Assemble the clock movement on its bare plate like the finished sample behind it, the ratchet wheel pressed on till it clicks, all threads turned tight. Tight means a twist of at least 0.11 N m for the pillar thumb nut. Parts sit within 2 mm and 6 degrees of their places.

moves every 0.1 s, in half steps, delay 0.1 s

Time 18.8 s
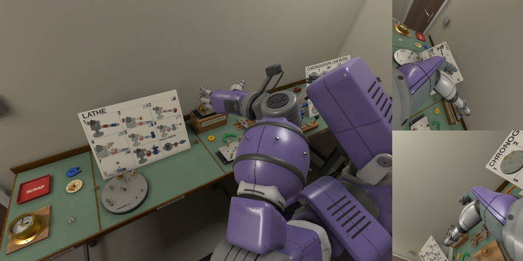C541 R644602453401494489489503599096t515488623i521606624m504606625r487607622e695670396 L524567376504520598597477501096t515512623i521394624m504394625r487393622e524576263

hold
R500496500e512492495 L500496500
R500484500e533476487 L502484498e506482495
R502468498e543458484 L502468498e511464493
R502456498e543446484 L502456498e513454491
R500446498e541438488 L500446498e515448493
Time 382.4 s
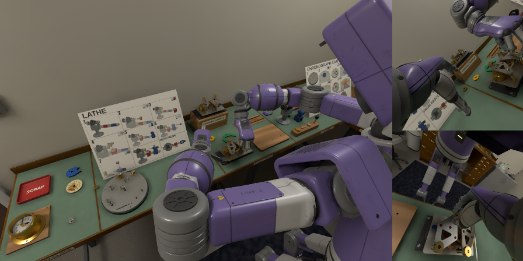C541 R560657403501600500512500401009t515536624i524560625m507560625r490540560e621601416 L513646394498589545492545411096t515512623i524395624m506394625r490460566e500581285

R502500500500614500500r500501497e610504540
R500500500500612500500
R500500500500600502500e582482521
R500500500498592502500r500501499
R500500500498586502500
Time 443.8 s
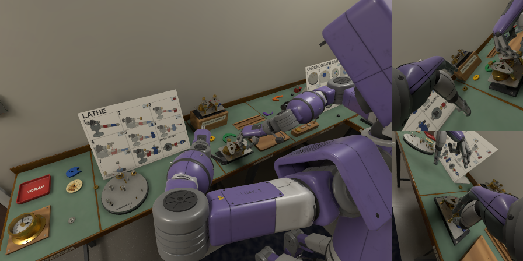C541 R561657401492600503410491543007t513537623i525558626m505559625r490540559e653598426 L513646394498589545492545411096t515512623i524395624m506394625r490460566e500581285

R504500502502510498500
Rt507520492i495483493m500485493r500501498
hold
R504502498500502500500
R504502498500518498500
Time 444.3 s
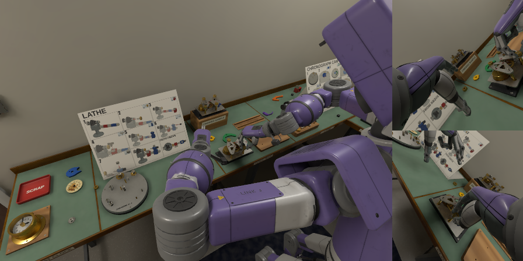C541 R561657402492600505416491554006t513538623i526559626m505558625r490542556e650600426 L513646394498589545492545411096t515512623i524395624m506394625r490460566e500581285

R502500496500530498500e467508493
R502500498500524498500
R504500498t509520492i495482493r500501500
hold
hold
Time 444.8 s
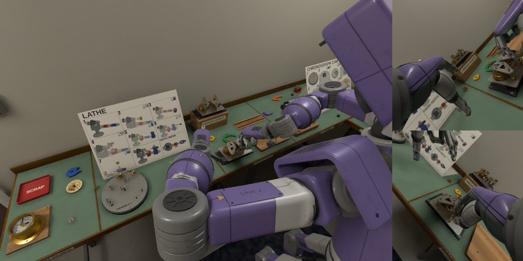C541 R561657401494600506425491566006t512538623i525559626m505558625r490542556e645601425 L513646394498589545492545411096t515512623i524395624m506394625r490460566e500581285

R502500500500500500500
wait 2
R502500500t511521492
Rt507513496i497489496m501492497
Rt501502499i500498499m500499499
Rt500499500i500501500m500501500
Ri500502500m499501500
Rt500498500i499502500m500501500
Rt500498500i499502500m500502500
Rt501494500i499506499m500505499r500499503
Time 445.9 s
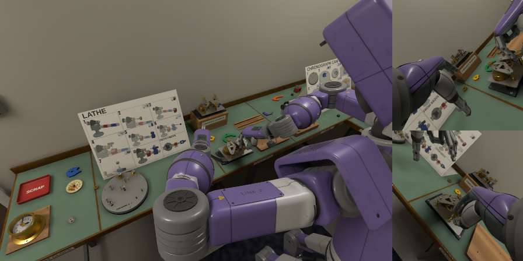C541 R561657401493600506425491566011t512535623i525562627m505561626r490543556e645601425 L513646394498589545492545411096t515512623i524395624m506394625r490460566e500581285

Rt502495501i499505499m501506500r500498506
Rt503496501i498504499m501504500r500497507
Ri499500499m501500500r500498506
Ri500498500r500499504
Rt501499500
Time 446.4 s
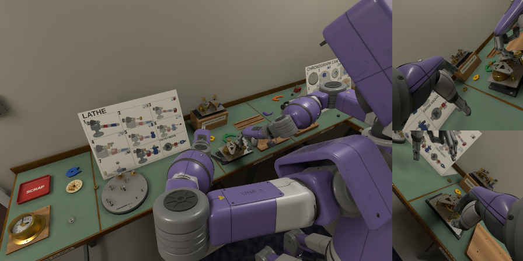C541 R561657401494600506425491566023t514530624i523567625m506567625r490540563e645601425 L513646394498589545492545411096t515512623i524395624m506394625r490460566e500581285

Rr500500502
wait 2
R500498500500496500500
R500496500500488500500
R500496502498462500500
R500498504498434498500
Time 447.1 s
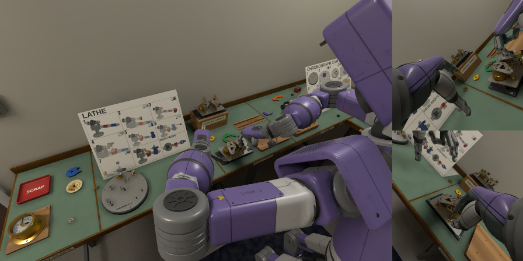C541 R561657401493600506423491563022t515529624i524565626m506565625r490540566e646601425 L513646394498589545492545411096t515512623i524395624m506394625r490460566e500581285

R500500504500420500500e551456511
R498498504500420500500
R498500502498450502500
R498504502498484502500
R500506500
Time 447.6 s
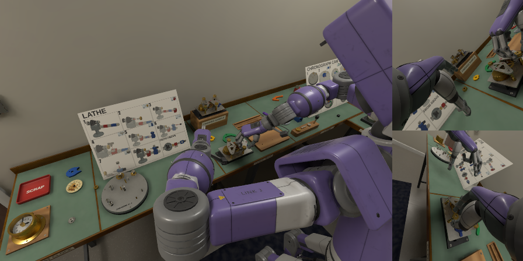C541 R561656402492600501401492509022t515529624i524565626m506565625r490540566e656591427 L513646394498589545492545411096t515512623i524395624m506394625r490460566e500581285

hold
hold
hold
Rt500505500i500494500m500495500
hold
Ri500494500
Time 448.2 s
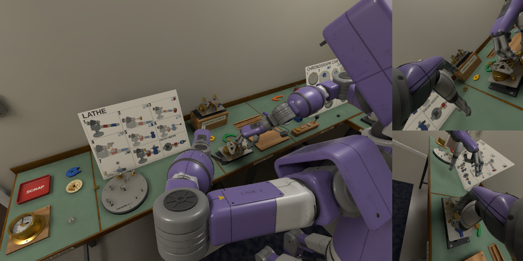C541 R561657402492600501401491508017t515531624i524563626m506563625r490540566e657592427 L513646394498589545492545411096t515512623i524395624m506394625r490460566e500581285

Rt500504500i500494500m500495500
Rt500499500i500498500m501500500
Rt501509497i499495498m500496498r500501499
Rt502519493i498491496m500492496r500500497
Rt503525490i497487495m499488495
R502500500500510500500i497488495r500500497
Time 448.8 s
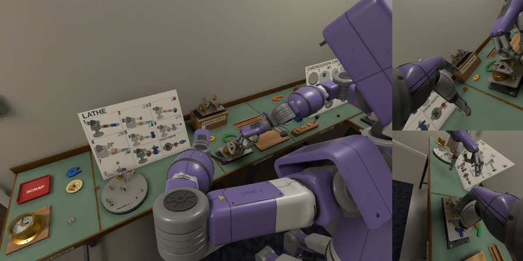C541 R561657402492600501401492508009t516535624i524558625m506560625r490540564e657592427 L513646394498589545492545411096t515512623i524395624m506394625r490460566e500581285

R502500500500530500500t502523491i497487495r500500497
R502500500500544500500m500489495r500500497
R504500500500552500500r500500497e477528494
R504500500500552500500m500488494r500500497
R504502500502550500500
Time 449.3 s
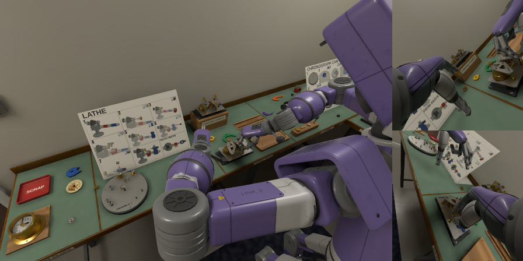C541 R561657401492600503409491540008t513537623i524558625m506561625r490540560e654597427 L513646394498589545492545411096t515512623i524395624m506394625r490460566e500581285

R506502499502538500500t506520492m499485493r500501498
R506500501500520498500
Rt508520492i497488495m499482492r500501498
hold
hold
R504502502500514498500t508520492i496487495r500502499
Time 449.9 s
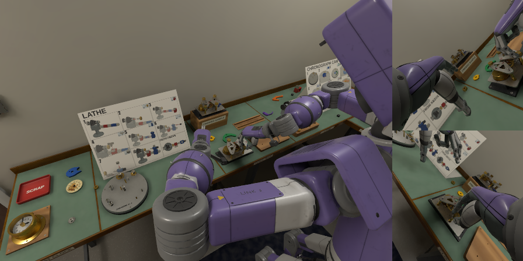C541 R561657401493600505420491559006t512538623i525557625m505561625r490541557e648601425 L513646394498589545492545411096t515512623i524395624m506394625r490460566e500581285

R504502502500528500500e475504494
R506500501500522500500
Rt509520492i495486494
hold
hold
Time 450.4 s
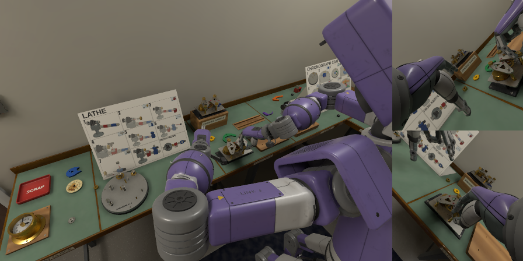C541 R561657401493600506428491569006t512538623i526558626m506561625r490543556e645602424 L513646394498589545492545411096t515512623i524395624m506394625r490460566e500581285

R504502500500514498500
R504502500500526498500t509520492i495483493m500485493
R504502500500522498500
hold
hold
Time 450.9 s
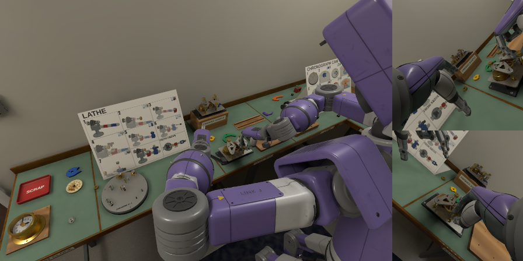C541 R561657401494600507437491577007t513537623i525559626m507560625r490543556e641604423 L513646394498589545492545411096t515512623i524395624m506394625r490460566e500581285

R506502497500514498500
R504502498500526498500
R504502498500520498500
R506502499500508498500
Rt497517493
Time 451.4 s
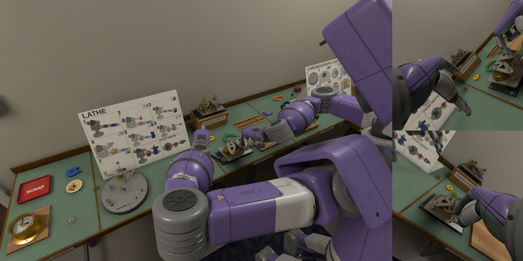C541 R560657401495600508448491585004t522540623i524557625m507561626r490543556e637606421 L513646394498589545492545411096t515512623i524395624m506394625r490460566e500581285

hold
R502500500500500500500t496517493m499483491
Rt496517493m499484492
Rt495517493i497487495
hold
R502500500500500500500
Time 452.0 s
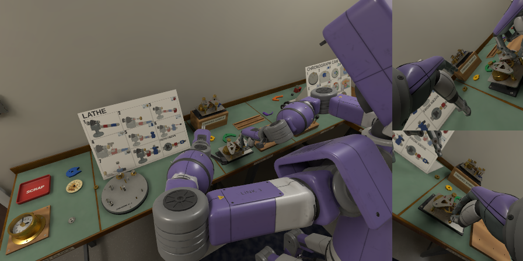C541 R560657401494600508449490585005t521539623i523556625m507561626r490543556e637606421 L513646394498589545492545411096t515512623i524395624m506394625r490460566e500581285

hold
R502500500t495519492i498489495m498483491
hold
R500500500500500500500t494519492
hold
Rt494519492i498492497
hold
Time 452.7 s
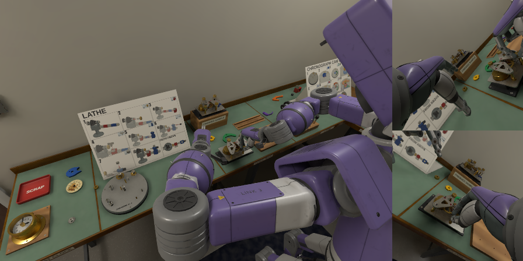C541 R560657401493599508450490586004t519538624i524554625m506560625r490543556e637606421 L513646394498589545492545411096t515512623i524395624m506394625r490460566e500581285

hold
Rt496511496i499496498m500491496
Rt500501500i500499500m500499500
Rt500499500i500501500m500501500
Rt500499500i500501500m500501500
Rt499498499i500502499m500502499
Rt499498500i500502500m500502500
Rt498494500i500508500m500505500r500499503
Rt496494500i500509500r500497506
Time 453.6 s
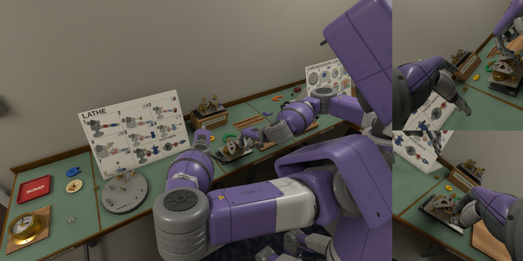C541 R560657401493599508449490586011t520534624i525557625m506564625r490543556e637606421 L513646394498589545492545411096t515512623i524395624m506394625r490460566e500581285

Ri499507501m500501500r500498507
Rt497498501i499503501r500498506
Rr500500505
Ri500499500
Rr500500502
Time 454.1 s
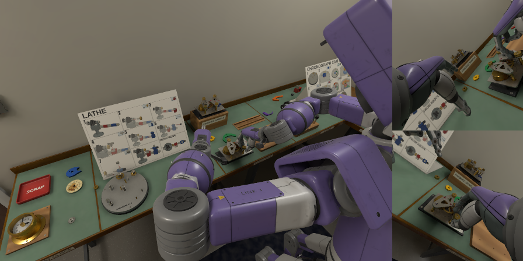C541 R560657401493599508449490586022t515529625i524565626m506565626r490540565e637606421 L513646394498589545492545411096t515512623i524395624m506394625r490460566e500581285

hold
hold
R500486500500500498500
R500472502
R501452506502498500500
R501444514502494502500
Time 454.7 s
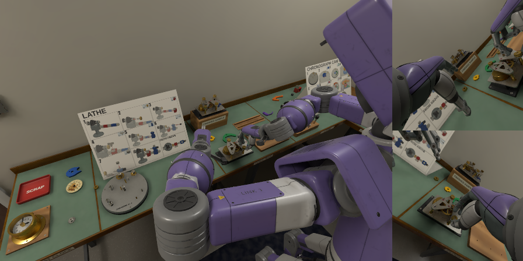C541 R560653402494600508449490585021t515529625i524565626m506565625r490540566e636605421 L513646394498589545492545411096t515512623i524395624m506394625r490460566e500581285

R505454528510478503500
R508472543516464505500e560464523
R509482553520456504500e574466521
R509486557520456504500e580474515
R509488559520456504500e583480508
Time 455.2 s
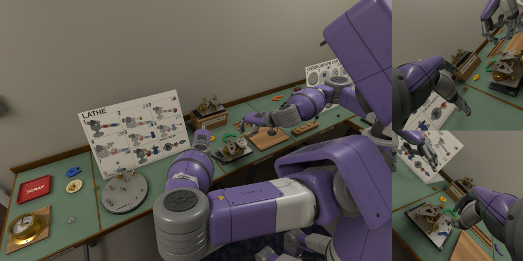C541 R561643412487598518428478566021t515529625i524565626m506565625r490540566e648596426 L513646394498589545492545411096t515512623i524395624m506394625r490460566e500581285

R509488559520456504500e585480506
R509488555518458504500
R509490549514464505500
R505494530508478503500
hold
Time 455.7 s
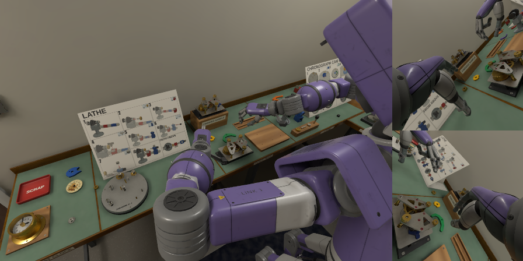C541 R563640427476593528411467532021t515529625i524565626m506565625r490540566e667591427 L513646394498589545492545411096t515512623i524395624m506394625r490460566e500581285

hold
hold
hold
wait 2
L496500500
L492498499500500502500
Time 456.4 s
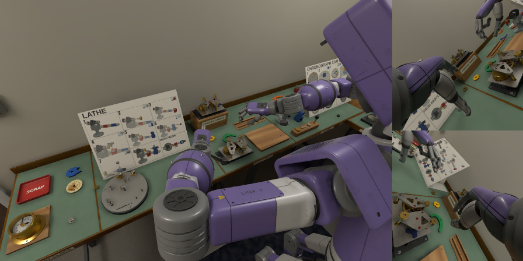C541 R563640427475593527411467530021t515529625i524565626m506565625r490540566e669591427 L513646394498589545492545411096t515512623i524395624m506394625r490460566e500581285

L486498497498498504500
L479498494497496506500
L473496492497494508500e503496494
L471496493495494509500e505496489
R500498500 L467496489495494509500e505492491
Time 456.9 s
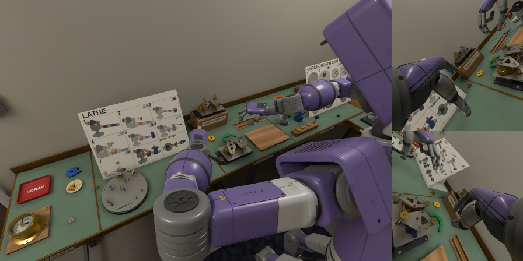C541 R563640427475593527411467530021t515529625i524565626m506565625r490540566e669591427 L507645392492590543493543410096t515512623i524395624m506394625r490460566e500580284

L463496487493494511500e505490488
L458494484491492511500e505490489
L458496480491492511500e507490485
L460494478491494511500e507488485
L461498473489494509500e507492485
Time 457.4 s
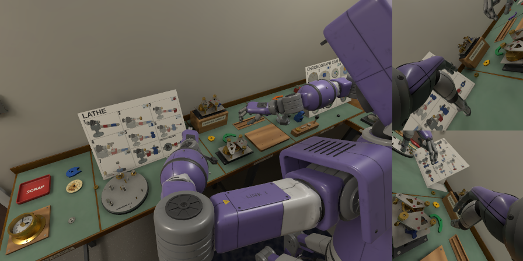C541 R563640427475593527411467530021t515529625i524565626m506565625r490540566e669590427 L496644388481591536495536407096t515512623i524395624m506394625r490460566e501578280

L463496473489496507500e507492485
L467496471488498505500e508494481
L471496471488500505500e508496481
L477494472490502503500e508498481
R500498500 L484492475492504501500e507500485
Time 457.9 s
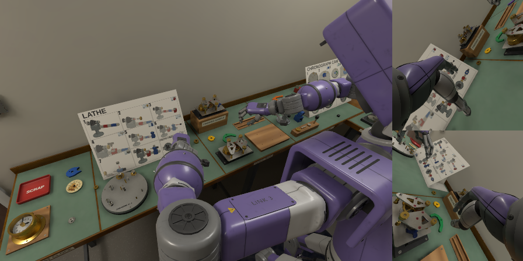C541 R563640427475593527411467530021t515529625i524565626m506565625r490540566e669591427 L487643380475593526495526404096t515512623i524395624m506394625r490460566e503576276

L488494477494504499500e507500485
L492494481494506497500e506508481
L499492484498510496500e507508483
L503490488500510496500e507506483
L503490490502510496500e505504489
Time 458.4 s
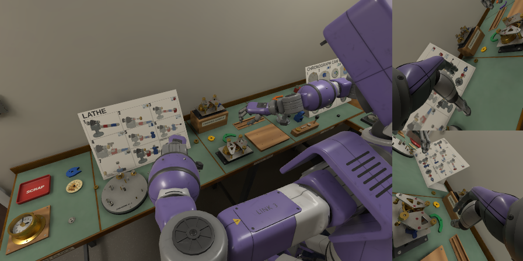C541 R563640427475593527411467530021t515529625i524565626m506565625r490540566e669591427 L486641374479595524490522403096t515512623i524395624m506394625r490460566e505577271

L506486495504512496500e505504488
L508488497506512495500e503510492
L508486499508510495500e503510492
L506486501508508497500e503508492
L506488501506508497500
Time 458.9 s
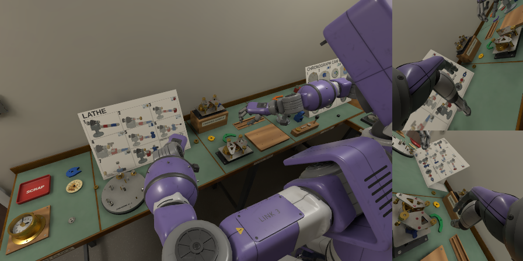C541 R563640427475593527411467530021t515529625i524565626m506565625r490540566e669591427 L487637373486594530481528406096t515512623i524395624m506394625r490460566e506578268

L506490501506508497500
L504490504506506497500
L502494502504504500500
L502496502502502500500
hold
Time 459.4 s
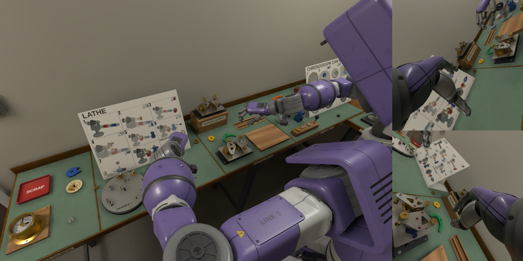C541 R563640427475593527411467530021t515529625i524565626m506565625r490540566e669591427 L489635374489593535476532408096t515512623i524395624m506394625r490460566e507579267

hold
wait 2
B500502500
B500505500
B500507500
B500510500
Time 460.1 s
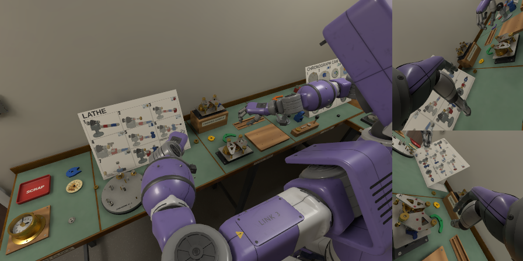C541 R562640427475593527411467530021t515529625i524565626m506565625r490540566e668591427 L488635374489593535477532408096t515512623i524395624m506394625r490460566e506579267

B500512500
B500514500
B501516500
B501519500
B501522500
